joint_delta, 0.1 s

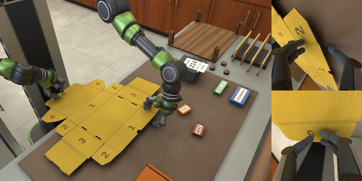R joints -39 -34 101 61 -55 87, 157 -22 -16, -5 24 -97, 17 -96 -24, 16, tips 0 -17 146, 12 16 147, -12 16 146. L joints 1 36 38 20 -64 160, 605 181 44, -47 -14 -87, 86 -31 -41, 58, tips 0 38 145, 12 -37 146, -12 -37 146. Torso joints 721. Base. Camera 995 -258 733, -54 49 -68, 67 74 0

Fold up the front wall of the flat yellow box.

R500500501500500500501t500500500i500500499m500500500 L496450580494466518506t500506501i500500500m500500500 B500500500
